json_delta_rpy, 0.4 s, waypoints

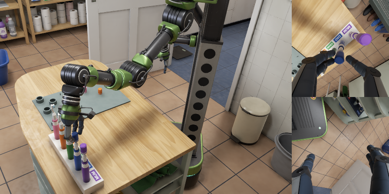R 184 -219 760, 37 0 -93, 93 0 37, 126, tips 0 -75 146, 12 74 147, -12 74 147. L 411 840 1050, -1 -7 -100, 9 99 -7, 26, tips 0 22 145, 12 -20 147, -12 -21 146. Base. Camera 103 1579 1806, 6 -80 -59, -99 -12 6

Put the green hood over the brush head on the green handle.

{"right": {"position": {"x": 0.0, "y": -0.3, "z": -0.1}, "index": {"index_x": 0.0, "index_y": -0.1, "index_z": 0.0}, "middle": {"middle_x": 0.0, "middle_y": -0.1, "middle_z": 0.0}}, "left": {"position": {"x": 0.0, "y": 0.7, "z": 4.0}, "grip": 0.29, "thumb": {"thumb_x": 0.0, "thumb_y": 5.3, "thumb_z": -0.1}, "index": {"index_x": 0.0, "index_y": -6.0, "index_z": 0.0}, "middle": {"middle_x": 0.0, "middle_y": -6.3, "middle_z": -0.1}}, "base": {"forward": 0.0, "left": -0.1, "turn_left": 0.0}}
